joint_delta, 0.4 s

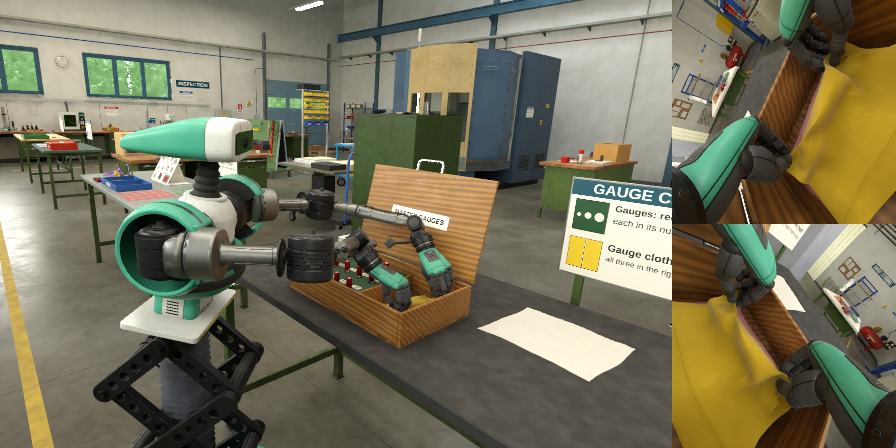R joints 98 0 -100 82 -131 90 -80, 540 95 59, 10 -8 -99, 96 -25 12, 0, tips 17 46 122, 22 58 126, 4 54 125, -12 49 122, -27 52 109. L joints 93 44 -91 65 116 -52 -66, 663 219 61, 24 5 -97, -31 95 -3, 0, tips 16 -46 122, 17 -58 126, 3 -53 125, -13 -48 121, -27 -50 110. Torso joints 228. Base. Camera 467 -982 573, -9 96 -25, 99 10 3

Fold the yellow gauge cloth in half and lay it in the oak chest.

R516492527510527523500500t502518491i499483493m500494497r500500500l500500500 L543526474531504474522500t503480490i503519492m501507496r500500500l500500500 B500500500
